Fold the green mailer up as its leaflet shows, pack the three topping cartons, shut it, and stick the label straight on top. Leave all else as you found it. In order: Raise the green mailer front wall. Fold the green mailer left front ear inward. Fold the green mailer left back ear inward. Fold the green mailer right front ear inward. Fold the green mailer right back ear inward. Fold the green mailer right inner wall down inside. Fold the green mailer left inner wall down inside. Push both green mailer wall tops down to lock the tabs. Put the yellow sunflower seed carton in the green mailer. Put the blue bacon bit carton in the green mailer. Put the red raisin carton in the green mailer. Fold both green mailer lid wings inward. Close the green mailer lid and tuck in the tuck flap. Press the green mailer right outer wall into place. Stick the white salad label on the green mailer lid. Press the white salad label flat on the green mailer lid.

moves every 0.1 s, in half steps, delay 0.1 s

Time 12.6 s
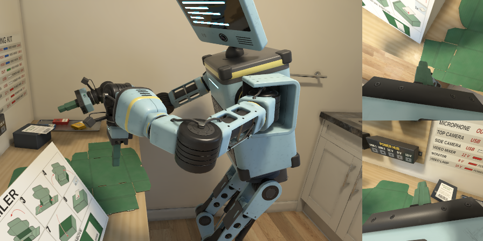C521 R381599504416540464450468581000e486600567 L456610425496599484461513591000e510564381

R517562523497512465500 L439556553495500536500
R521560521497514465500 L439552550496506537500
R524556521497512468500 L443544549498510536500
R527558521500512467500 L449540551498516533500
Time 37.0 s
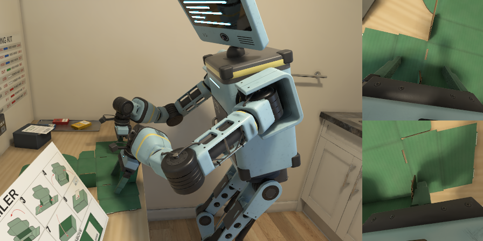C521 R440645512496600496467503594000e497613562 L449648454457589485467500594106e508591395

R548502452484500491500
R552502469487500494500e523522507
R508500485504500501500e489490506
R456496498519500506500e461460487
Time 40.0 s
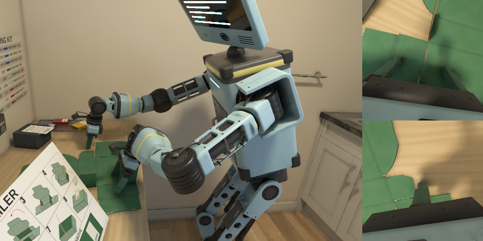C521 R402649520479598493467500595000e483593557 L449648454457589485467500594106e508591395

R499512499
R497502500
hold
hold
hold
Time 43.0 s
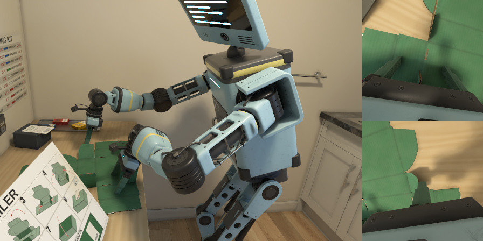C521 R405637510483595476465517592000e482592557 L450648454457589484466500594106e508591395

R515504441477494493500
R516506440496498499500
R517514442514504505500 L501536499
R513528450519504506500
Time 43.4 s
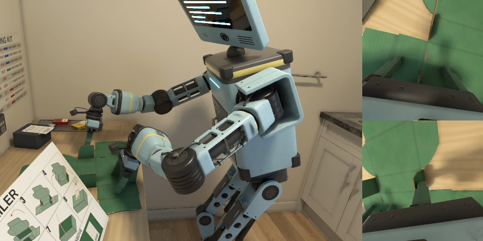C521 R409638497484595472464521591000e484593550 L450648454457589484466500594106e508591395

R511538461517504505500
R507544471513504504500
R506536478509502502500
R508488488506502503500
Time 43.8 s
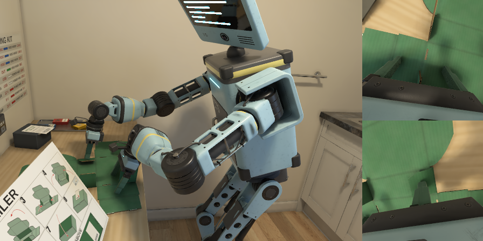C521 R411646490481596482466511593000e486593543 L450648454457589484466500594106e508591395

R510438495507502504528
R502420507507502504500
R488430516507502507500
R460460536505504512500
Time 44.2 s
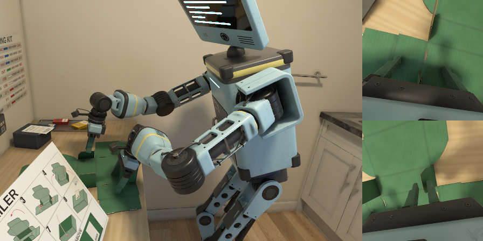C521 R412631491476596487467504594028e484592545 L450648454457589484466500594106e508591395

R442490547502502518500
R458502532502502513500
R484502509
hold
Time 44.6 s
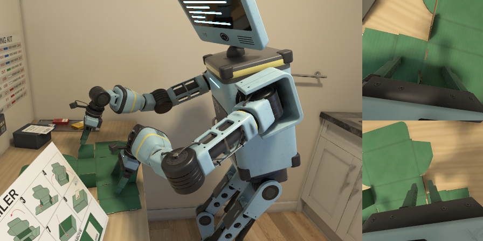C521 R404629498467594489468500595028e483591549 L450648454457589484466500594106e508591395

hold
hold
R497518497500498500496
R497532495
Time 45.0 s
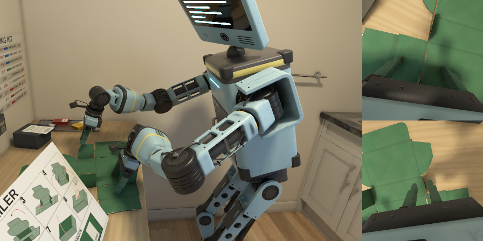C521 R404630498467594489468500595025e483591549 L450648454457589484466500594106e508591395

R497536495500500500496
R497532495
R497522497499498499495
hold
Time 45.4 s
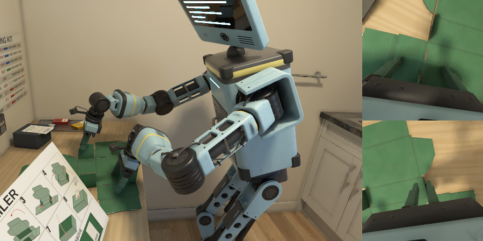C521 R404636497467594488467500594016e484593548 L450648454457589484466500594106e508591395

R497502500500500500500
R499502499500500500496
R497504500
R496504499501500499497
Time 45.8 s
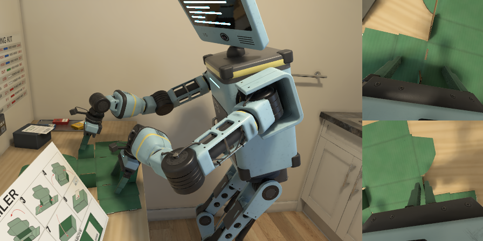C521 R404636497467594488467500594012e484593548 L450648454457589484466500594106e508591395

hold
R497502497500500500497
R497504500
R501502501
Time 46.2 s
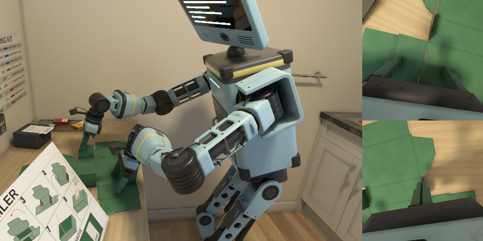C521 R404636497467594488467500594002e484592548 L450648454457589484466500594106e508591395

R517496508e504518525
R539490513e509532541
R552492517
R556500518501500496506 L501536499
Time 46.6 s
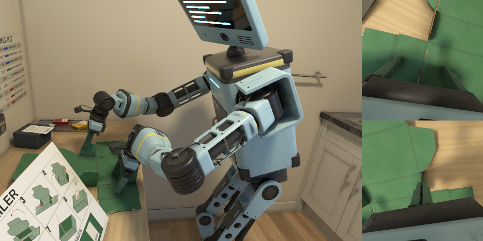C521 R410633500465593488468500595003e486599555 L449648454457589485467500594106e508591395

R558510517 L501536499
R558520517
R555532517
R552542517
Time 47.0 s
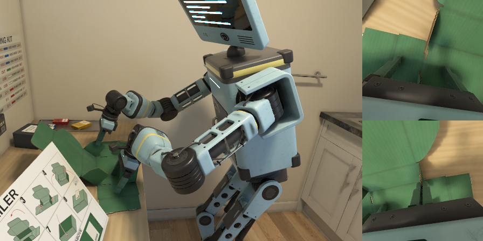C521 R422634504465593489468500595003e492607562 L449648454457589485467500594106e508591395

R545550513
R539552511501498496500
R523540504
hold
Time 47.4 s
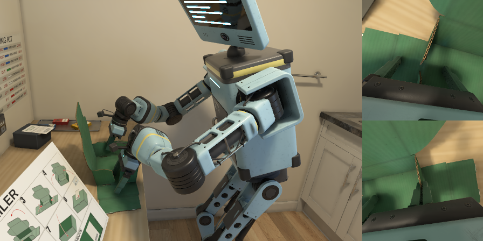C521 R430641506466593488468500595003e497613567 L449648454457589485467500594106e508591395

hold
hold
R503518500
R504522501
R503520500
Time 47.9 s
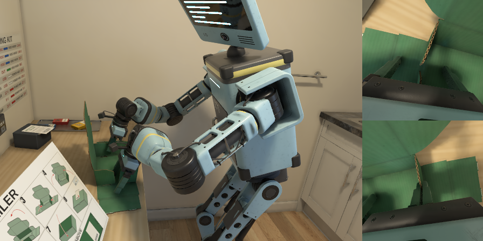C521 R430642506466593488468500595003e498614567 L449648454457589485467500594106e508591395

hold
hold
L501534499500498503460
L501532499500498503460
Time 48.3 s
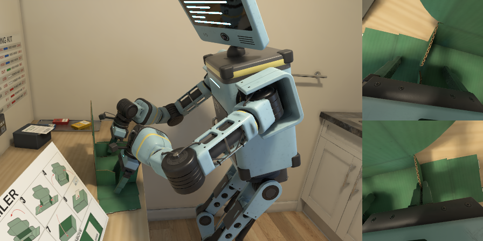C521 R431643507466593488468500595003e498614567 L449648454457589485467500594106e508591395

L501532501500500503460
L501530501500500503460
L503530500500500503460
L501530499500500503460
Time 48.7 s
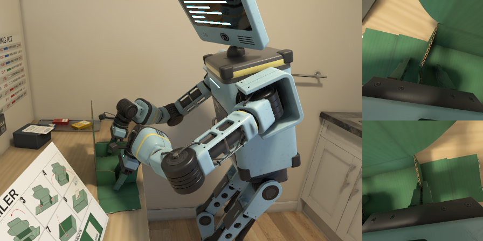C521 R431643507466593488468500595003e498614567 L449647454457589484467500594051e509591395

L501530501500500503460
L500530503501500501472
hold
hold
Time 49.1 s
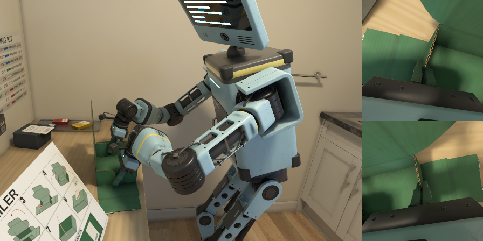C521 R431643507467594488468500595003e498614567 L449647454456589484466500594003e509591395

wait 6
L503532500
hold
hold
hold
R496502499500500500500
hold
hold
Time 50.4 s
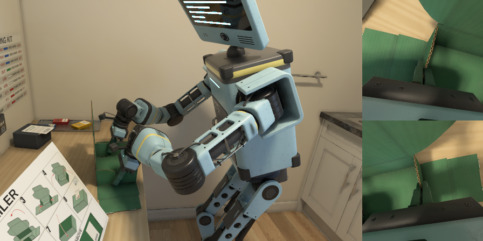C521 R431643507467594488468500595003e498614567 L449647454456589485467500594002e509591395

hold
R497502500
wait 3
R499504499500500500513
hold
hold
R499502499
hold
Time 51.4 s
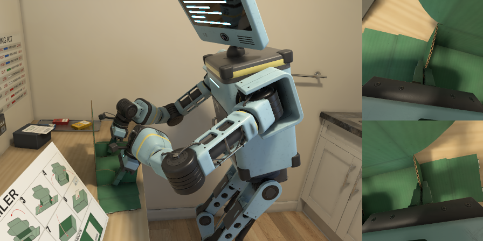C521 R431643507467594488468500595008e498614567 L449647454456589485467500594002e509591395

hold
R497494500499500501500
R503464503496502510500
R507434507494504519484
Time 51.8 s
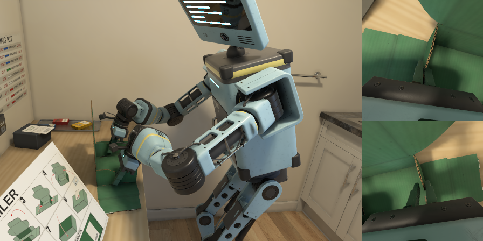C521 R431642507466593488468500595016e498614568 L449647454456589485467499594002e509591395

R502422518495502514500 L503530500
R493434534
R481468558503500497500
R470504578504500493500
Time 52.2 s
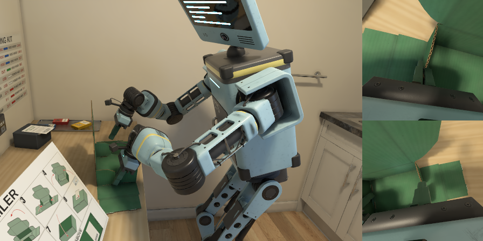C521 R432626511457589485469500595000e497613572 L449647454456589485467500594002e509591395

R465520587502500489500
R465526587504500487500
R465532584505500486500
R465538581506500484500
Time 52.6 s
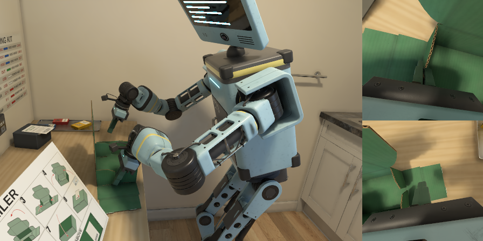C521 R424629531465593488469500595000e497610584 L449647454456589485467500594002e509591395

R466546574506500481500
R470556564505500483500
R481568539504500490500
R490568518
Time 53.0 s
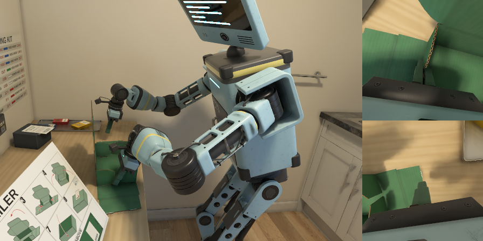C521 R418640547477597492469501595000e496607587 L449647454456589485467500594002e509591395

R496542504
hold
hold
hold
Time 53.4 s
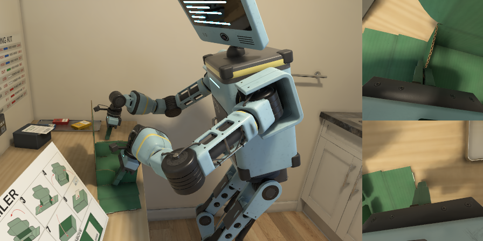C521 R417647548477597492469500595000e497609587 L449647454456589485467500594002e509591395

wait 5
R499504499
R499508499
R499512499
R497512500
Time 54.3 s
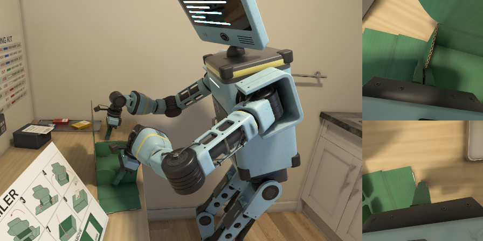C521 R417648548477597492469500595000e497609587 L449647454456589485467500594002e509591395

R497510500
R497502500
hold
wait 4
R501502493
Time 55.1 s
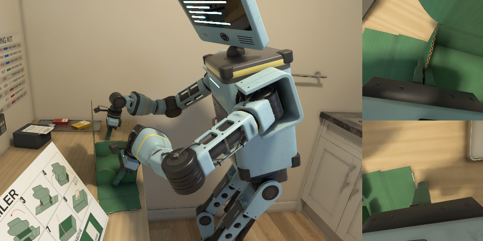C521 R417649548477597492469500595000e497609586 L449647454456589485467500594002e509591395

R502502486
R503504484
R502502489500502500500
R501496493
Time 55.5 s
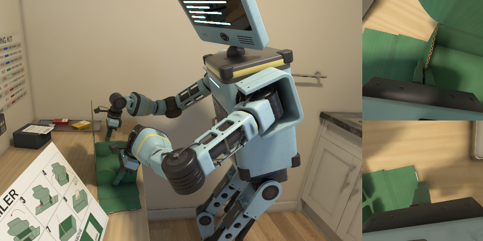C521 R418649546477597493470500595000e497610585 L449647454456589485467500594002e509591395

R500488494500500500500
R500480494
R500474494
R500470492494498497500
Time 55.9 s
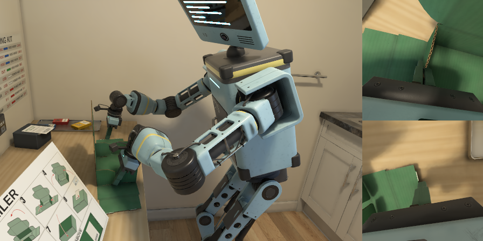C521 R418644545476597493470499595000e496609585 L449647454456589485467500594002e509591395

R502470489487496496500
R503474481477494493500
R506482476470492489500
R506488473470492489500
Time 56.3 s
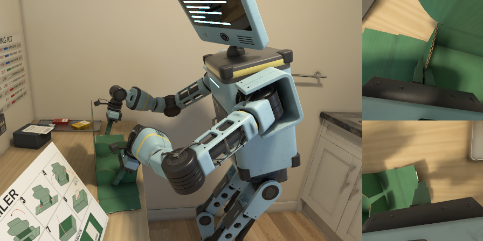C521 R419638543481596478466515593000e496608586 L449647454456589485467500594002e509591395

R506494473474492490500
R506496476475492491500
R506498476475492491500
R507506468471492490500
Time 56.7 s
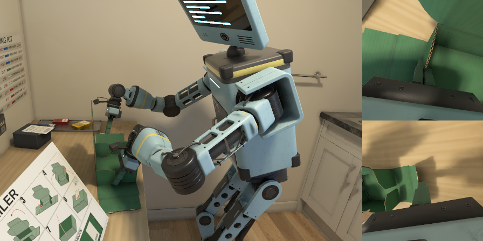C521 R420636539488592462463532588000e496608586 L449647454456589485467500594002e509591395

R509516463471492490500
R511532464478494491500
R504538474488498495500
R504544477494498497500
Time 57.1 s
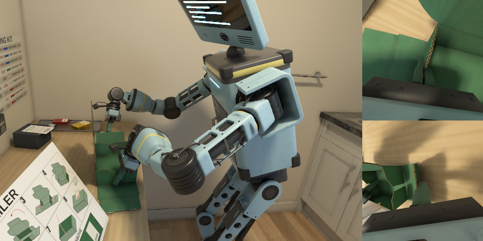C521 R422640533495584446462549579000e497610583 L449647454456589485467500594002e509591395

R506548476
R510536471 L503530500
R512518462
R515502457 L503532500
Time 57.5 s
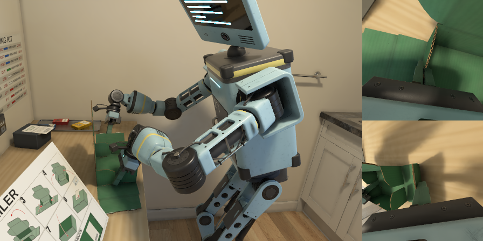C521 R424644530496583445462550578000e498612581 L449647454456589485467500594002e509591395

R504462469499500501512
R507454466493498499500 L501528499
R508454458486496495536
R507466453484496497500
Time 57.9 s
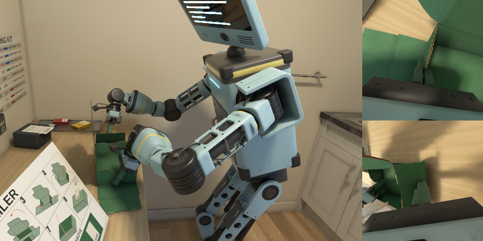C521 R425634523498581441462554575000e496611578 L449647454456589485466500594002e509591395

R507480450487498496540
R510492447496500499540 L503530500
R510500447504500501536
R511510448509502502500
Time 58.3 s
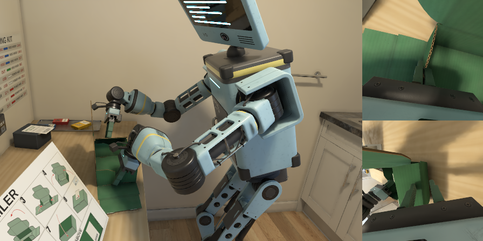C521 R428631512499578438461557572049e496611573 L449647454456589484466500594002e509591395

R510516456512504505511
R509528465515506508500
R508538470518506513492
R503536481521508519500
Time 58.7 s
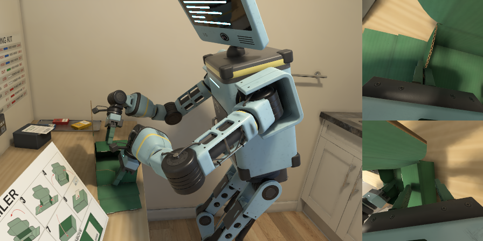C521 R431635504492584446461547579057e498614569 L449647454456589484466500594002e509591395

R497530492523510523483
R493526499523510526500
R492522500524510527486
R490518505524512527500
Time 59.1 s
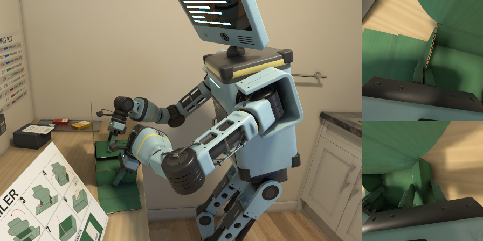C521 R430640504472589463461524589028e501617570 L449647454456589484466500594002e509591395

R490516502521514524490
R488516508521514524490
R488516511520514523490
R488516511512510513490
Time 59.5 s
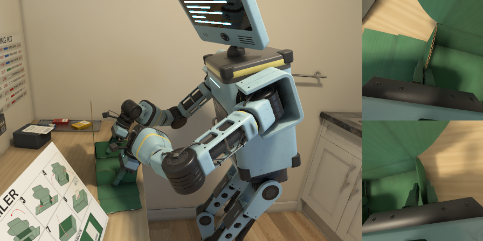C521 R429641505452586482468502595014e504619569 L449648454456589484466500594002e509591395

R490514505504504504493
R492512503501502499494
R490512502501502499495
R492512500503502500495
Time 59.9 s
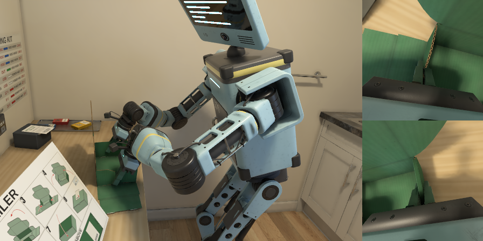C521 R429642506451585483468501595009e504619570 L449648454456589484466500594002e509591395

hold
hold
hold
hold
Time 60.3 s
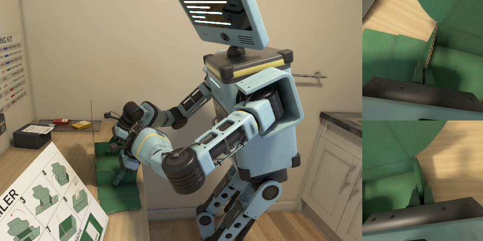C521 R429642506451585483468500595008e504619570 L449648454456589484466500594002e509591395

R492510500
hold
R492512500
R492516500
